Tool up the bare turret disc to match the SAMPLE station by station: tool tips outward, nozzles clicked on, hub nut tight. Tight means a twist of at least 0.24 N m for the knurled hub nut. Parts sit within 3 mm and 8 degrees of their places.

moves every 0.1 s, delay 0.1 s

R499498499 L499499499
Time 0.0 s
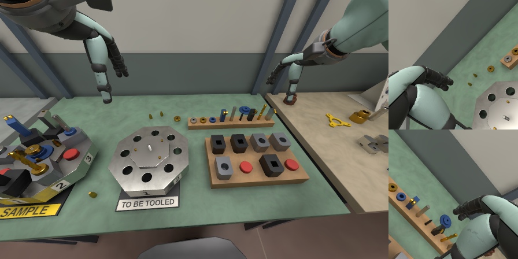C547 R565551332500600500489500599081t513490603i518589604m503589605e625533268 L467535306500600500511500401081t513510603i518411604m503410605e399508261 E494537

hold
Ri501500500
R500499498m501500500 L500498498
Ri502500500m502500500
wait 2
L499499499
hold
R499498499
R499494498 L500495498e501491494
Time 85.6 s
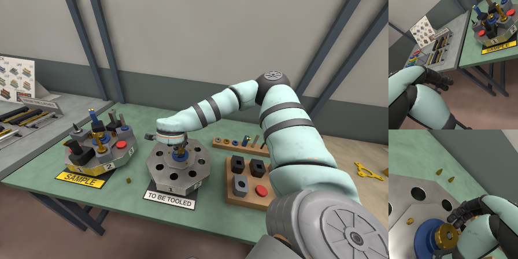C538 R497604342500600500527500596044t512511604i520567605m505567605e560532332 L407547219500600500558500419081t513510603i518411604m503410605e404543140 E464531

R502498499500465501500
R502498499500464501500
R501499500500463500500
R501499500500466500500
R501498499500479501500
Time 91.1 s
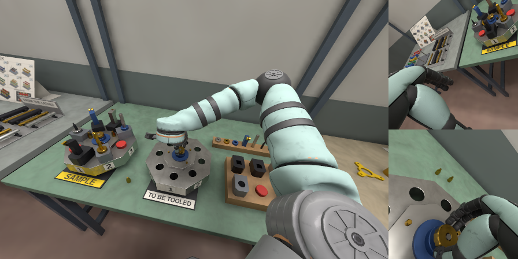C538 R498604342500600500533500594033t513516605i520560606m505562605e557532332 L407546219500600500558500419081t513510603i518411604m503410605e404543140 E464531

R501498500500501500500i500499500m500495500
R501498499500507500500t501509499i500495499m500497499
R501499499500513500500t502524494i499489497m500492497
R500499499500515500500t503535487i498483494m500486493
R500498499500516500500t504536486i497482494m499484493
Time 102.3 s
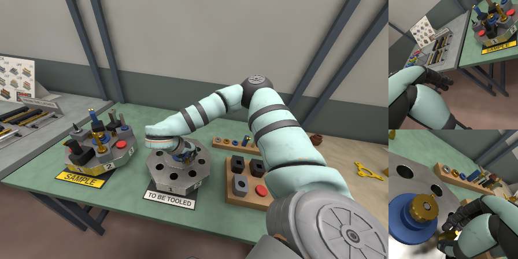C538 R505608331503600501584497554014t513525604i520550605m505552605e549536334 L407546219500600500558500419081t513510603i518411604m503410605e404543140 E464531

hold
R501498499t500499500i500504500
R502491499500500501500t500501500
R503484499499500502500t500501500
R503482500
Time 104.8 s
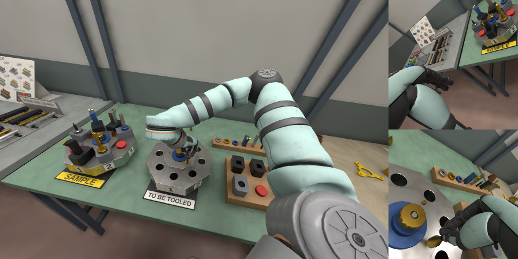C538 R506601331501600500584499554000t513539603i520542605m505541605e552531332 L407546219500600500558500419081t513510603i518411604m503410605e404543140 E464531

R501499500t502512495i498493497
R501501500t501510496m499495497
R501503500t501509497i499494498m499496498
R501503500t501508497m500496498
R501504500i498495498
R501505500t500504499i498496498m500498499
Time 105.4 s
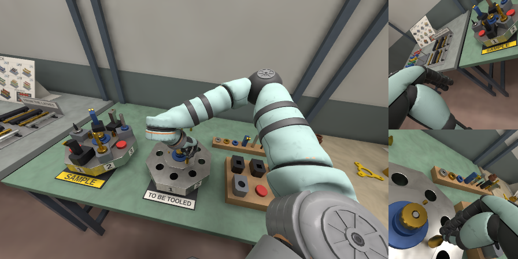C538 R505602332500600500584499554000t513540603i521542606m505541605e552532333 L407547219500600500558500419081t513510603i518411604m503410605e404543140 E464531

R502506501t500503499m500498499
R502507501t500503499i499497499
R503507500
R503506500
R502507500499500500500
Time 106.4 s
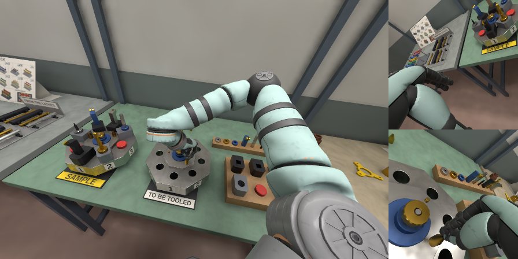C538 R505603332500600500584500554000t513540603i520542606m506543605e552533334 L407547219500600500558500419081t513510603i518411604m503410605e403543141 E464531

Rm499496498
hold
hold
Rt501503499i499496498
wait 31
R502508501
R502503501
R503499501
R502498501t501499500i500501500m500500499
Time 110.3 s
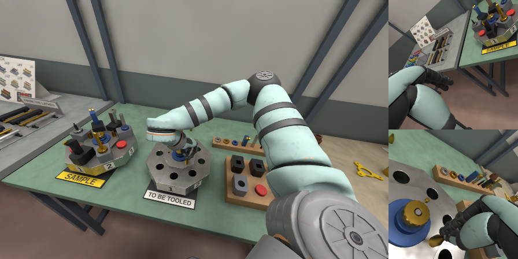C538 R506603332500600500584500554000t512539603i521541605m505542605e552533333 L407546219500600500558500419081t513510603i518411604m503410605e403542140 E464531

Rt500491501i500508501m501508500
Rt500486501i500513501m501513501
Rt500487501i500513500m501512501
Ri500511500m500507500
Rt500496500i500505499
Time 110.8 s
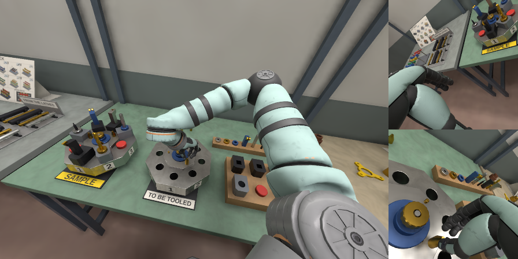C538 R506602332500600500584500554016t512525605i520553606m506554605e552532333 L407546219500600500558500419081t513510603i518411604m503410605e404543140 E464531

hold
hold
hold
R501500499
R500505499
R499510499
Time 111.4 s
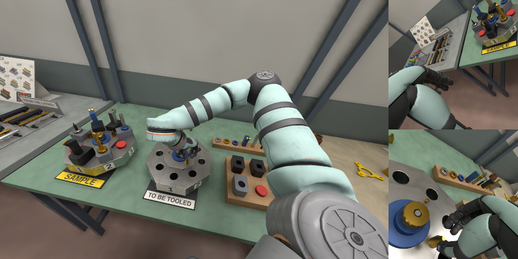C538 R505604331500600500584500554018t513524604i520555605m505555605e552533333 L407546219500600500558500419081t513510603i518411604m503410605e404543140 E464531

R500512499
R501512499t500503500i500497500m500498500
R501508499t500505500i500495500m500495500
R501503500
Rt500504499i499498499m500498499
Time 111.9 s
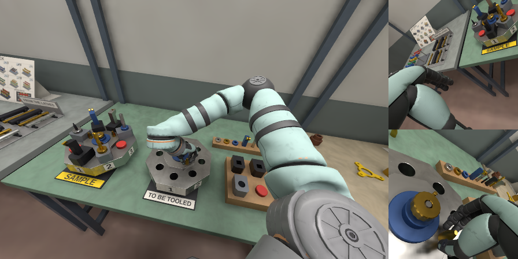C538 R505609331500600500584500554012t513527605i520551605m505552605e550537334 L407546219500600500558500419081t513510603i518411604m503410605e404543140 E464531

Rt501507498i499498499m500499499
hold
Ri500498500m500498500
R502497499t500504499
R502495499
Rm500498499
Rt500506499i500497499m500497499
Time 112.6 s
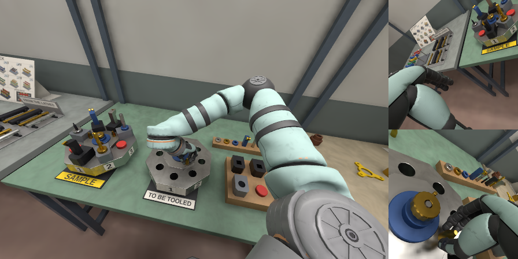C538 R505608331500600500584500554011t513528604i520550605m505551605e551536334 L407546219500600500558500419081t513510603i518411604m503410605e404543140 E464531

R501497500t500507498
Rt500508498
Rt500506498
Rt500502500i499500500m500499500
Rt500499500i500501500m500501500
Rt500498500i500502500m500502500
Rt500498500i500503500m500502500
Rt500498500i500503500m500503500
Rt500495500i500506500m500506500
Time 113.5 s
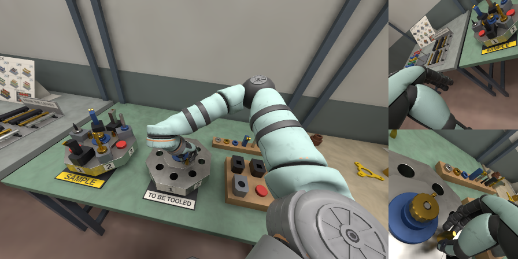C538 R505608331500600500584500554015t513525605i520553605m505554606e550536334 L407546219500600500558500419081t513510603i518411604m503410605e404543140 E464531

Rm500505500
hold
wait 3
R501498499
R501493499
R502486500
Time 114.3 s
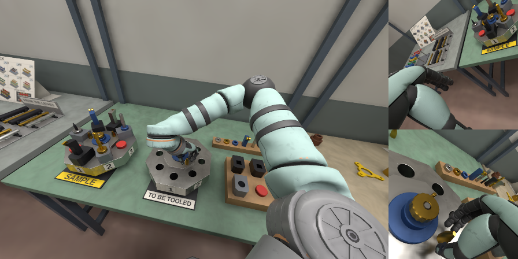C538 R505608331500600500584500554025t512521605i520557605m506558606e551535334 L407546219500600500558500419081t513510603i518411604m503410605e404543140 E464531

R502479506500499500500
R502475513500498500500
R502478527500497500500
R503486540500495500500
R504495548501494500500e510502500
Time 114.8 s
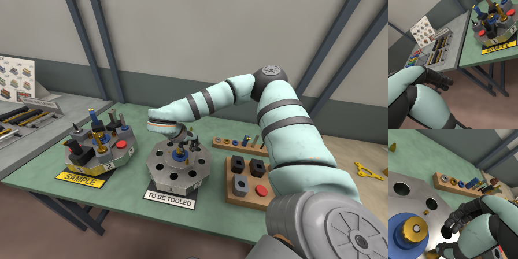C538 R505597341500600499582500557025t512521605i520557605m506558606e556528331 L407546219500600500558500419081t513510603i518411604m503410605e404543140 E464531

R504502553501493500500
R504507554501493500500
R504511553501493501500
R504513552501493501500
R504515552501493500500
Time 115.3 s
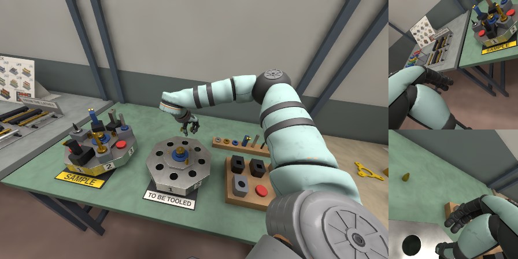C538 R507600370500600499574501567025t512521605i520557605m506558606e557534333 L407546219500600500558500419081t513510603i518411604m503410605e404543140 E464531

R504517551502493500500
R503519551502493501500
R503521550502493501500
R503522548502493501500
R504522543501494500500
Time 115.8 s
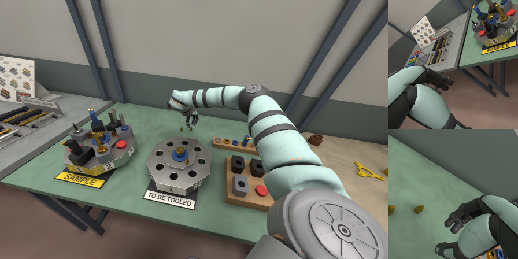C538 R508611398500600499565501576025t512521605i520557605m506558606e548547336 L407546219500600500558500419081t513510603i518411604m503410605e404543140 E464531

R503520535501495500500
R502516523502497501500
R501512511
R501506504502499500500
hold
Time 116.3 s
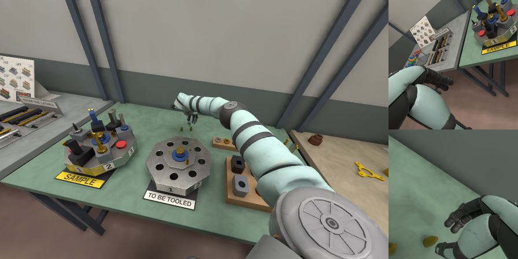C538 R509620412500600499561501579025t512521605i520557605m506558606e540557335 L408546219500600500558500419081t513510603i518411604m503410605e404543139 E464531

hold
hold
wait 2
R500499498
hold
hold
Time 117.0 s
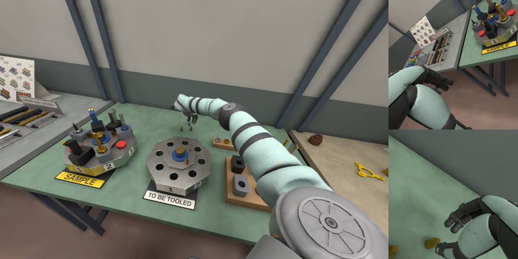C538 R509621412500600500561500580025t512521605i520557605m506558606e540558335 L408546219500600500558500419081t513510603i518411604m503410605e404543140 E464531

hold
R501503499
R501509498
R501515498
R501518499
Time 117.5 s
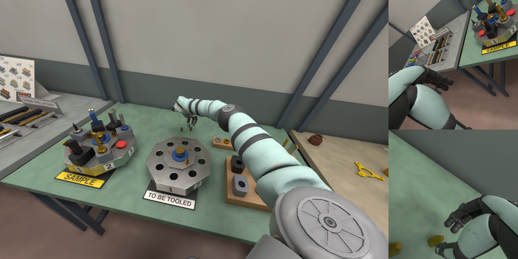C538 R509625412500600500561500580025t512521605i520557605m506558606e539560335 L408546219500600500558500419081t513510603i518411604m503410605e404543140 E464531

R501515499
R501509499
R501503499
hold
hold
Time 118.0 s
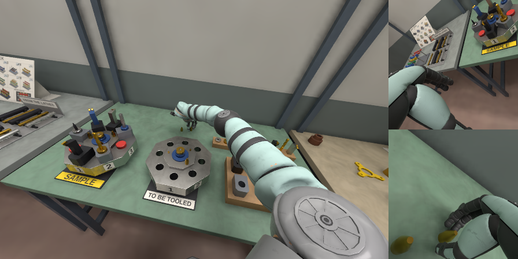C538 R509630412500600500561500580025t512521605i520557605m506558606e537564335 L408546219500600500558500419081t513510603i518411604m503410605e404543140 E464531

Rt500505500i500498501m500496500
Rt500507500i500496501m500494500
R501499499t500507500i500495500
Rt500506500i500492500m500494500
Rt500506500i500493500m500494500
Rt500501500i500493500m500496500
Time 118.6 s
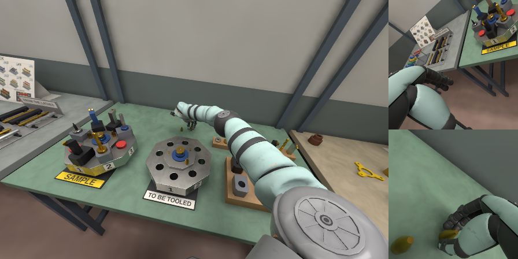C538 R509630412500600500561500580012t513528605i520551606m506552606e537564335 L408546219500600500558500419081t513510603i518411604m503410605e404543140 E464531

Rt500504499i499497499m500498499
Rt501509497i499496498m500497498
Rt502514495i498496497m499495497
Rt501512496
Ri499495498
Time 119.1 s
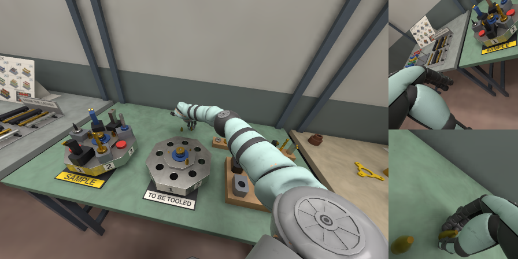C538 R509630412500600500561500580009t513529605i520550606m505551606e537564335 L408546219500600500558500419081t513510603i518411604m503410605e404543140 E464531

Rt501510497m500495498
hold
hold
hold
hold
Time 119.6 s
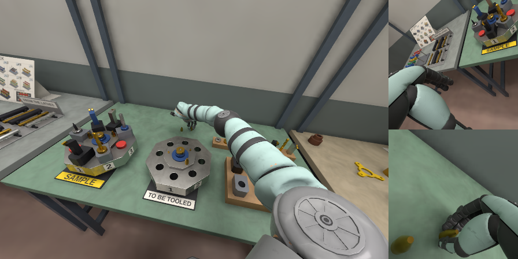C538 R509630412500600500561500580009t513529605i521550605m505551606e537564335 L408546219500600500558500419081t513510603i518411604m503410605e404543140 E464531

Rt501511496i499494498
R502497499
hold
R501498498m500494497
hold
R501497499
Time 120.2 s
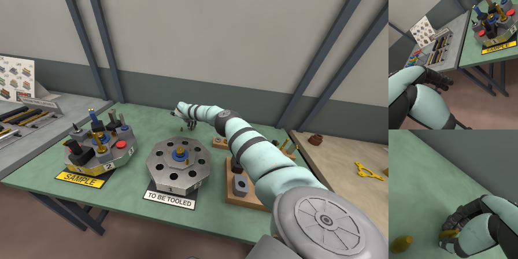C538 R509630412500600500561500580009t513529604i521550605m505551605e537564335 L408546219500600500558500419081t513510603i518411604m503410605e404543140 E464531

R501491498
R500483495
R495473485
R491466472
R488465460
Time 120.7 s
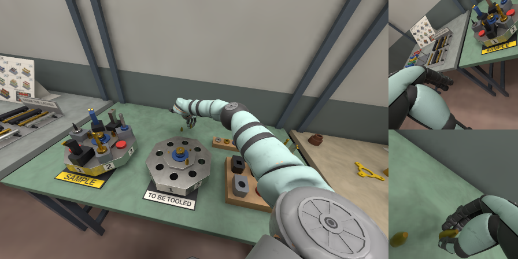C538 R507620406500600501560499580009t513529604i521550605m505551605e544553336 L408546219500600500558500419081t513510603i518411604m503410605e404543139 E464531

R485468452e517471498
R483472448
R482476447
R481479445
R481482444
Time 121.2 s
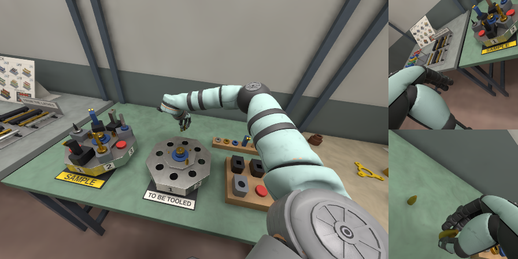C538 R497605378500600502560499580008t513529604i521550605m505551605e550538334 L407547219500600500558500419081t513510603i518411604m503410605e404543140 E464531

R481487443
R481491443
R482496447
R484501454
R489505467
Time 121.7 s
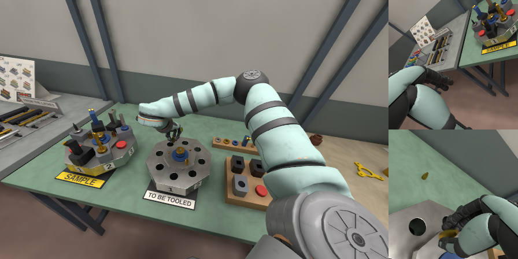C538 R487602349500600501560499580008t513529604i521550605m505551605e542532332 L407547219500600500558500419081t513510603i518411604m503410605e404543140 E464531

R494506480
R498503490
hold
hold
hold
hold
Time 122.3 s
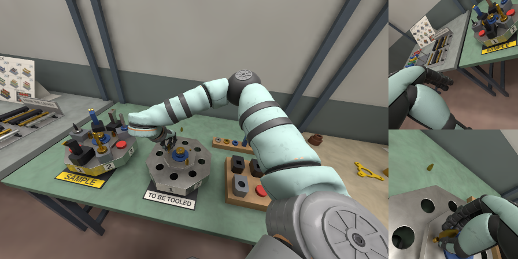C538 R485604344500600500561500580008t513529604i521550605m505551605e539533332 L407547219500600500558500419081t513510603i518411604m503410605e404543140 E464531

hold
R501499500
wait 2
R501500500
R501502500
R501503499
R501504499
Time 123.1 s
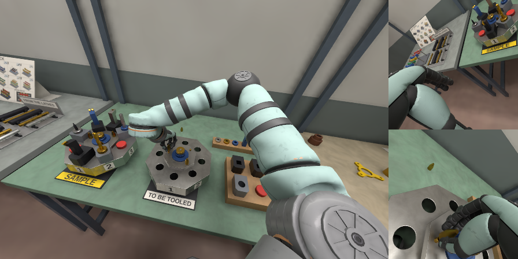C538 R485606344500600500561500580008t513529604i521550605m505551605e539534332 L407547219500600500558500419081t513510603i518411604m503410605e404543140 E464531

R501506500
R501506500
R502503499
R502501500
hold
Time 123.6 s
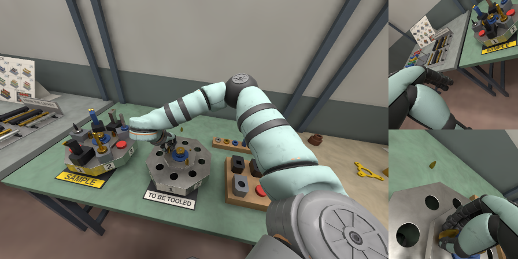C538 R485608344500600500560500580008t513529604i521549605m505550605e538535333 L407547219500600500558500419081t513510603i518411604m503410605e404543140 E464531

hold
Rt500509498i498495499m500496499
Rt500503500i499498500m500499500
Rt500499500i500501500m500501500
Ri501501500m500501500
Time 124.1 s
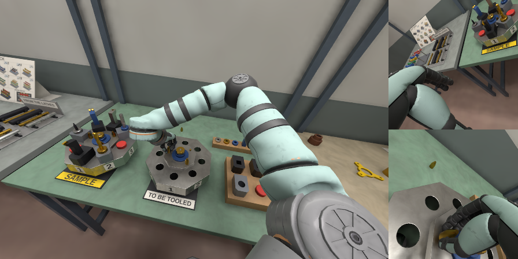C538 R485608344500600500561500580010t513528605i520550606m505551605e538535333 L407547219500600500558500419081t513510603i518411604m503410605e404543140 E464531

Rt500498500i501502500m500502500
Rt500498500i500503500m500503500
Rt500497500i500504500m500504500
Rm500502500
Ri500502500
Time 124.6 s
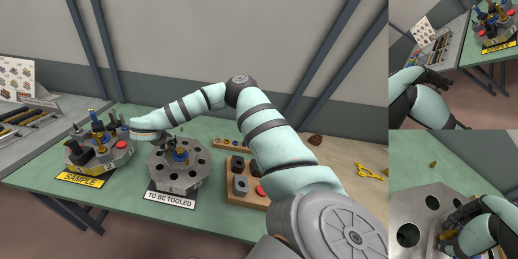C538 R485608344500600500561500580018t512524605i521554606m505555605e538536333 L407547219500600500558500419081t513510603i518411604m503410605e404543140 E464531

Ri499501500
R501497499
R501490500
R502483501
R503482501
R502484501
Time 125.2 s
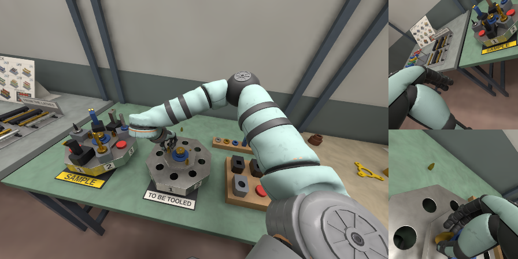C538 R485604344500600500561500580018t512524605i520555606m505555605e540532332 L407547219500600500558500419081t513510603i518411604m503410605e404543140 E464531

R502490501
hold
hold
R501499500t500504500i500496500m500497500
Rt500506500i500494500m500495500
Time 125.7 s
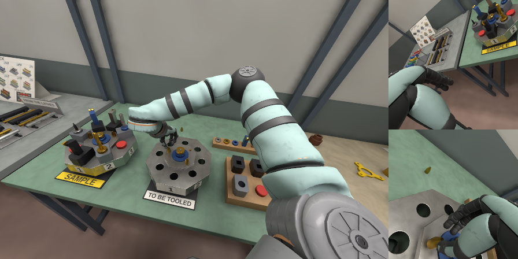C538 R485601345500600500561500580017t512524605i520554606m505554605e540531331 L407547219500600500558500419081t513510603i518411604m503410605e404543140 E464531

Ri500494500m500495500
Rt500506500i500493500m500495500
Rt500505500i500493500m500495500
Rt500505500i500493500m500495500
Rt500506500m500495500
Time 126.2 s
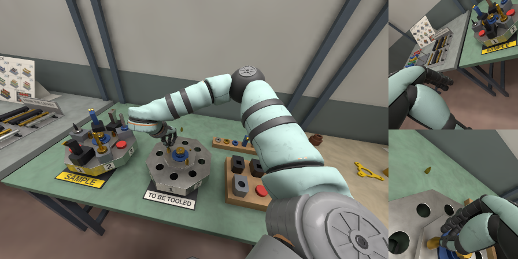C538 R485601345500600500561500580000t513533605i521545606m505547606e540531331 L407547219500600500558500419081t513510603i518411604m503410605e404543140 E464531

Rt500502499i499496499m500499499
Rt501508497i499496498m500496498
Rt501511496i499495498m499495498
Rt502518493i498492497m499492497
Rt502515494i498493497
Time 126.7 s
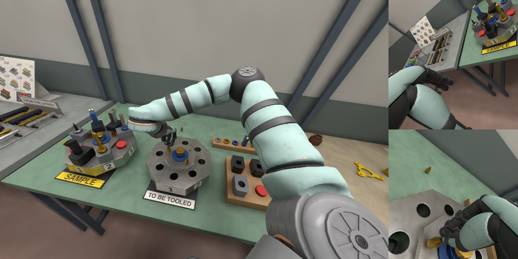C538 R485601345500600500561500580000t512538604i521541605m505543605e540531331 L407547219500600500558500419081t513510603i518411604m503410605e404543140 E464531

R501501499t502512495i497494497m500494497
R500503499t501505498i498498499m500497499
R500503499
R502503500t502507497i499498499
R503505500t502507498
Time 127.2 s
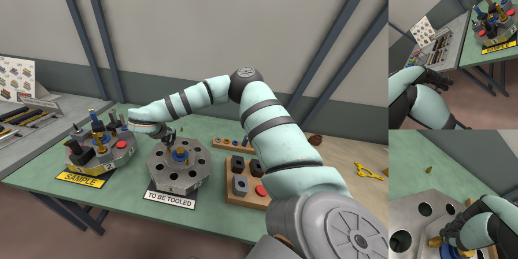C538 R485602345500600500560500580000t512537604i519539605m505543605e540531332 L407547219500600500558500419081t513510603i518411604m503410605e404543140 E464531

R503506500
R502507501
R502507501t502506498i500499499m500497498
R503506501t502505499e500507503
R503507500
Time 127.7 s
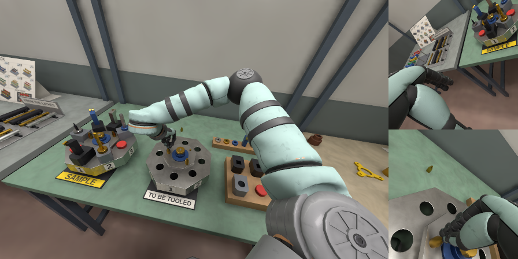C538 R485603345500600500560500580000t512538604i520539605m505543605e540533333 L407547219500600500558500419081t513510603i518411604m503410605e404543141 E464531

R502508500t501504499m500497499
R502509500t501502499i499500500m500497499
hold
Rt501502499
Rt501503499i499497499m499495498
